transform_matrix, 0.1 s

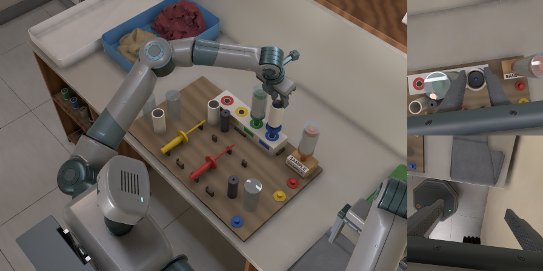R 379 -468 477, 0 0 -100, 0 -100 0, 128. L 761 71 265, 34 0 -94, 0 -100 0, 37. Base. Camera -145 -535 1461, 41 45 -80, 74 -67 0
right matrix: 1.000 0.001 -0.003 0.379 0.001 -1.000 0.003 -0.468 -0.003 -0.003 -1.000 0.477; gripper: 0.128
left matrix: 0.939 0.003 0.343 0.761 0.002 -1.000 0.001 0.071 0.343 0.000 -0.939 0.265; gripper: 0.037
base: 0.000 0.000 0.000

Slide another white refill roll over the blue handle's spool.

right matrix: 1.000 0.000 -0.003 0.379 0.000 -1.000 0.002 -0.469 -0.003 -0.002 -1.000 0.477
left matrix: 0.940 0.002 0.341 0.760 0.002 -1.000 0.002 0.071 0.341 -0.001 -0.940 0.248
